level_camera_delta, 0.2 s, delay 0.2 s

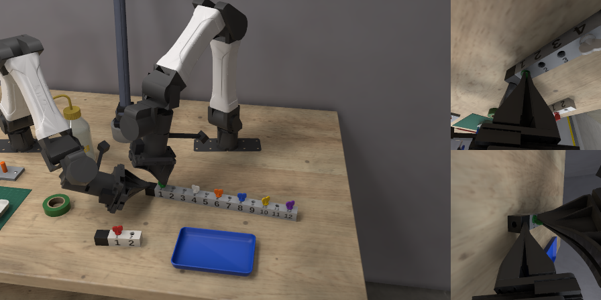R -191 678 831, 87 45 20, 44 -89 9, 0. L -143 668 833, -23 97 -11, 42 -1 -91, 2. Camera 710, 1 57 82, 100 -1 0

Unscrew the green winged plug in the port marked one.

R500500500 L497500503499407501498
